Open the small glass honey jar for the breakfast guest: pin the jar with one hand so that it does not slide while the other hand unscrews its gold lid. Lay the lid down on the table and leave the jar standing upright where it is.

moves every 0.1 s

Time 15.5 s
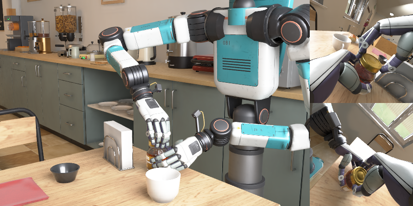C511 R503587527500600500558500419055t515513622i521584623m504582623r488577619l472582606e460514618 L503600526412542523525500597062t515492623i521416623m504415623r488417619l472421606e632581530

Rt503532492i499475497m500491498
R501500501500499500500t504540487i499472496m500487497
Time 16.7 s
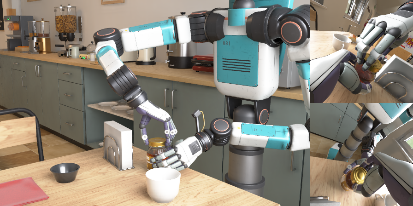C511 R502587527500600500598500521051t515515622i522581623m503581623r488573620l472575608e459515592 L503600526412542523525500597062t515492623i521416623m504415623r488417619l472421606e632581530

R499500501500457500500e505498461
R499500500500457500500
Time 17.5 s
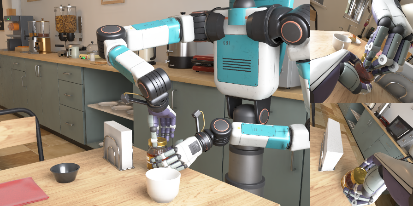C511 R502586527500600500517500598051t514515622i522581623m503581623r488573620l472575608e464512566 L503600526412542523525500597062t516493623i521416623m504415623r488417619l472421606e632581530

R499497500500489500500t505539485i498470494
R500495500
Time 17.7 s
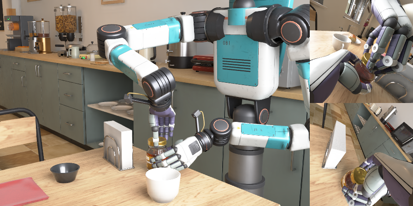C511 R502586527500600500508500600051t514515622i522581623m503581623r488573620l472575608e465512565 L503600526412542523525500597062t516492623i521416623m504415623r488417619l472421606e632581530

hold
hold
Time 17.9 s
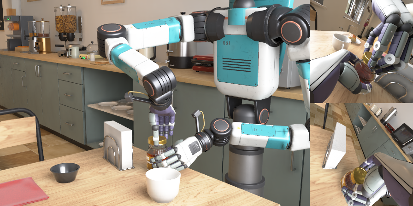C511 R502585527500600500507500600051t514515622i521581623m503581623r488573620l472575608e465511565 L503600526412542523525500597062t516492623i521416623m504415623r488417619l472421606e632581530

Rt505538486i499471494
hold
R500499500t505537487i499472495
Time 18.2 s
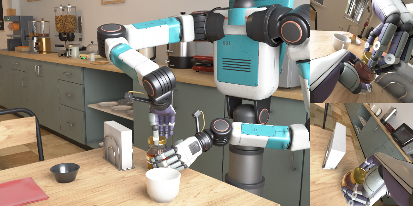C511 R502585527500600500508500600051t514515622i522581623m503581623r488573620l472575608e465511565 L503600526412542523525500597062t516492623i521416623m504415623r488417619l472421606e632581530

R500496500t505536488m502485497
R500493500t505534489i498473496m502486497
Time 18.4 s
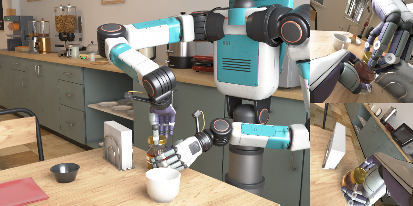C511 R502584527500600500508500600051t514515622i522581623m503581623r488573620l472575608e465511565 L503600526412542523525500597062t516492623i521416623m504415623r488417619l472421606e632581530

R498488499i498474496e498490501
R495483496500501500500e498486500
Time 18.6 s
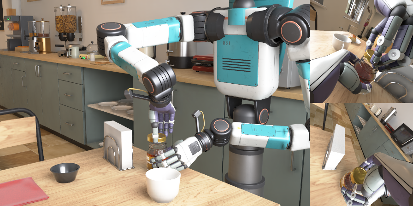C511 R501582526500600500508500600051t516515622i522581623m504581623r488573620l472575608e464509565 L503601526412542523525500597062t516492623i521416623m504415623r488417619l472421606e632581530

R486483490500506500500t503536488i498472495
R477486484500512500500t503537487
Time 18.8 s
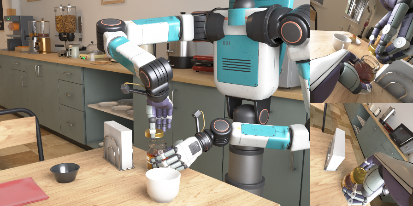C511 R499578524500600500512500599051t516515622i522581623m504581623r488573620l472575608e464506565 L503601526412542523525500597062t516492623i521416623m504415623r488417619l472421606e632581530

R474492483500515500500i498471495m501485497
R476497483500517500500
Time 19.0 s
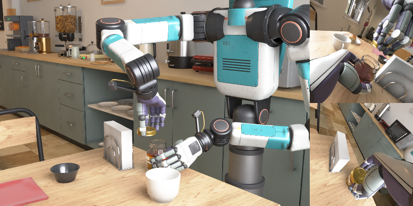C511 R493576520500600500523500597051t516515622i521581623m504581623r488573620l472575608e464506565 L503601526412542523525500597062t516492623i521416623m504415623r488417619l472421606e632581530

R478501484500518500500
R480504486500518500500
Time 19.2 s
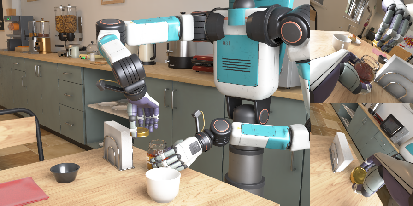C511 R488576517500600501537499593051t516515622i521581623m504581623r488573620l472575608e464507565 L503601526412542523525500597062t516492623i521416623m504415623r488417619l472421606e632581530

R481506487499518500500e501503498
R482507487499518501500
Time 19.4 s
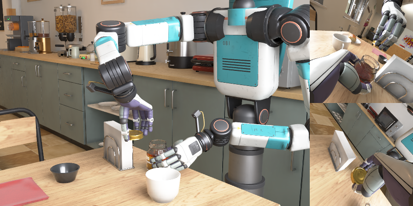C511 R483578514501600500549499587051t516515622i521581623m504581623r488573620l472575608e464508565 L503601526412542523525500597062t516492623i521416623m504415623r488417619l472421606e632581530

R483509488500518501500
R484511489500518500500
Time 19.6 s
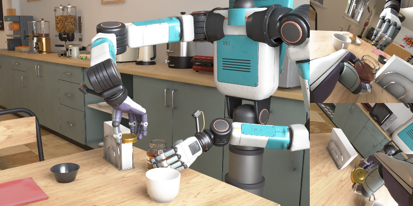C511 R479580511500600501561499579051t516515622i521581623m504581623r488573620l472575608e465510564 L503601526412542523525500597062t516492623i521416623m504415623r488417619l472421606e632581530

R485514489499518500500
R486517490499518501500
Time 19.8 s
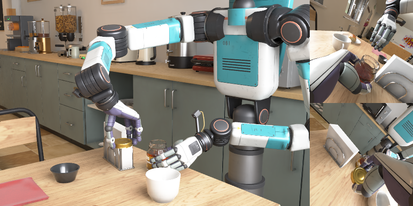C511 R476583508501600500572499569051t516515622i521581623m504581623r488573620l472575608e466512563 L503601526412542523525500597062t515492623i521416623m504415623r488417619l472421606e632581530

R487521491500518501500
R489525492500518500500e505514495
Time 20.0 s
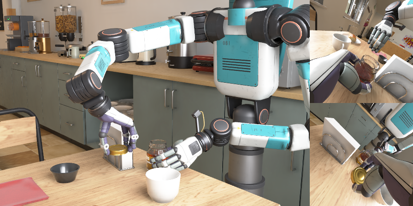C511 R473588506500600500581500559051t516515622i521581623m504581623r488573620l472575608e467516562 L503601526412542523525500597062t516492623i521416623m504415623r488417619l472421606e632581530

R491529494500516500500e506515495
R493533496500513501500t502537487e508519495
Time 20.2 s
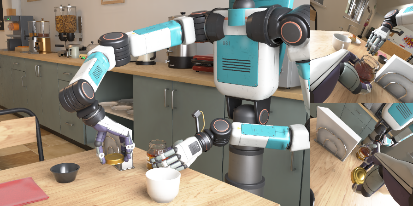C511 R471594505501600501588499548051t516515622i521581623m504581623r488573620l472575608e468519561 L503601526412542523525500597062t516492623i521416623m504415623r488417619l472421606e632581530

R497530497499508501500e508518495
R499524499e507514494
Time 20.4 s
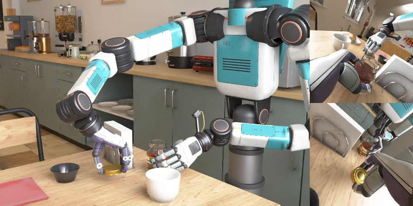C511 R470601504500600501591500541051t515515622i521581623m504581623r488573620l472575608e470523560 L503601526412542523525500597062t515492623i521416623m504415623r488417619l472421606e632581530

R500518499
R500514500
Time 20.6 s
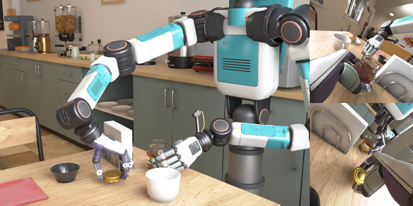C511 R470606504500600500591500541051t515515622i521581623m504581623r488573620l472575608e472526558 L503601526412542523525500597062t516492623i521416623m504415623r488417619l472421606e632581530

R500508500
R500505501
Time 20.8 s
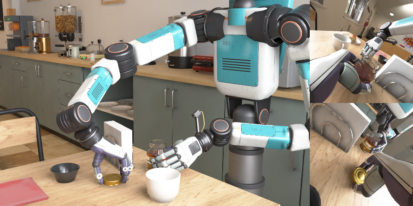C511 R470608504500600500591500541051t515515622i521581623m504581623r488573620l472575608e473527558 L503601526412542523525500597062t515492623i521416623m504415623r488417619l472421606e632581530

hold
hold
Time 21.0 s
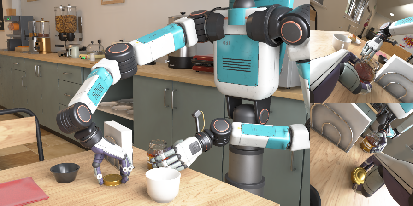C511 R470608504500600500591500541051t515515622i521581623m504581623r488573620l472575608e473527558 L503601526412542523525500597062t515492623i521416623m504415623r488417619l472421606e632581530

R500501500t502531490i499476496m501487497 Lt499474494i500520498m499507499r501505500l501502501
R500500500t501514497i499490499m501495499 Lt499489499i500508500m500503500r500502500l500500501
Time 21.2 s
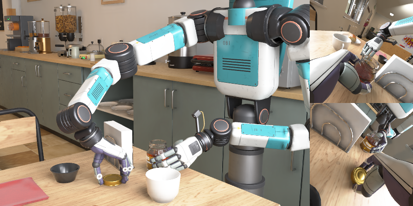C511 R470608504500600500591500541051t515515622i522581623m504581623r488573620l472575608e473527558 L503601526412542523525500597062t515492623i521416623m504415623r488417619l473422607e632581530

Rt500499500i499500500m500501500 Lt500501500i500499500m500499500r500499500
Ri499501500r500501500l500501500 Ll499497499
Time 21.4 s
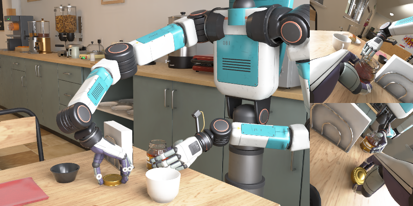C511 R469608504500600500591500541054t515514622i522583623m503583623r488573620l472575608e473527558 L503601526412542523525500597065t516494623i521414623m504414623r488416619l472421607e632581530

Rt500499500r500502500l500502500 Lt500501500r500499500l500496499
R500500501t500499500i500500501m500501500 Li500501500m500499500r500499500
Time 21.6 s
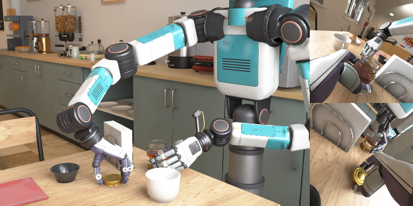C511 R470608504500600500591500541055t515513622i521584623m503583623r488575620l472576607e473527558 L503601526412542523525500597066t516495623i521413623m504413623r488415619l472419607e632581530

Rt500498500i500501500m500502500r500503500l500503500 Lt500502500i500499500m500498500r500498500
Rt500494500i500505500m500506500r500507500l500507499 Lt500505499i500494500m500494500r500494500l500496499
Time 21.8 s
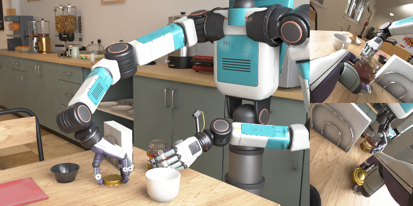C511 R469608504500600500591500541057t515512622i521585623m503584623r488576620l472578607e473527558 L503601526412542523525500597069t516496623i521412622m504412623r488414619l472418606e632581530

Rt500489499i500509498m501510499r500513500l500511497 Lt499506499i500492499m500492500r500491500l500493498
Rt500487499i500511498m501514499r500515500l501510497 Lt499507499i500490498m500490500r500489500l500490496
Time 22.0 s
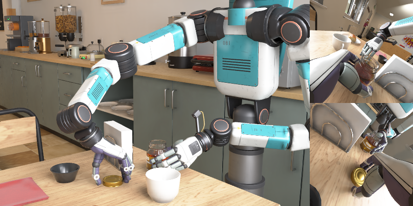C511 R469608504500600500591500541070t515505622i521590623m504591623r488584620l472585606e473527558 L503600526412542523525500597078t515500622i521407622m504407623r488408620l472413605e632581530

Rt500486498i500510497r500513500l500511496 Lt499507500i500491498m500489500l501491497e497502485
Rt500491499i500509497m500509500r500512500l500511496 Lt500509500i500492498m500490500r500491500l500490496e494503471
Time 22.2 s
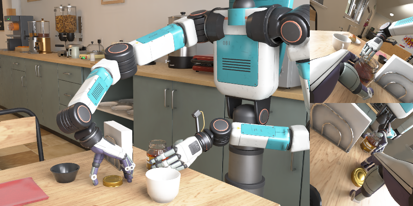C511 R469608504500600500591500541085t515497621i521597621m504598622r488593620l472591604e473527558 L503600526412542523525500597089t515504622i521401620m504400623r487402620l473407603e631581527

Rt500493500i500508497m500508500r500511500l499510495 Li500494498r500492500l500492496e493503468
Rt500494501r500511500l500508496 Ll499493496e492501469
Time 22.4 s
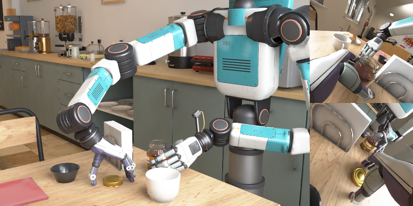C511 R470608504500600500591500541093t515494621i521602619m504603623r487600620l472598601e473527558 L503601526412542523525500597093t515509622i521397619m504396623r487397620l472402600e630582520

R500493500l500505497 L503499500r500497500e496499477
R500485500i500501500 L506498499e503498488
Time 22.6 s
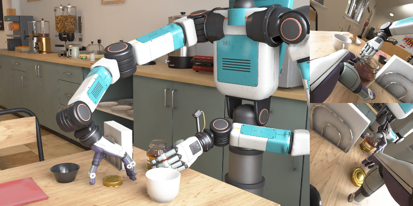C511 R469606504500600500591500541093t515490622i522603619m504605622r487605620l472601599e472527558 L504600526412542523525500597093t515510622i521396619m504395623r487395620l472399599e629582515

R499472501 L513496498
R497458501 L519495495
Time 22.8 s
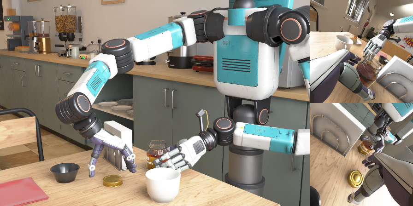C511 R469599504500600500591500541093t515490622i522604619m504605622r487605620l472601599e470524560 L507599525412542523525500597093t515510622i521396619m504395623r487395620l472399599e631581514

R494451502495500503500e481468522 L522494494499500498500
R492452504489500508500e477464536 L523494494498500494500
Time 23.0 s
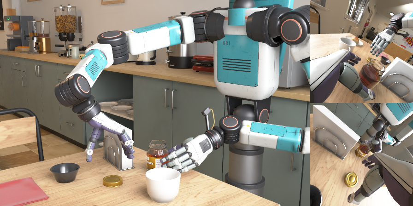C511 R467588504496600494591507541093t515490622i522604619m504605622r487605620l472601599e466517565 L512598524413545522525500597093t515510622i521396619m504395623r487395620l472399599e636579512

R491457507485500512500e479467544 L521493495498500491500
R491462507482500514500 L519493496497500490500
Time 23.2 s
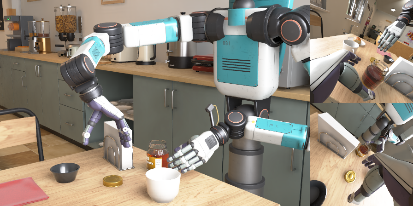C511 R465579505485597482589521540093t515490622i522604619m504605622r487605620l472601599e461509574 L517597522417551522525500597093t515510622i521396619m504395623r487395620l472399599e639577510

R489465506480500515500 L518494496497500489500
R488468507480500515500 L518494496497500489500
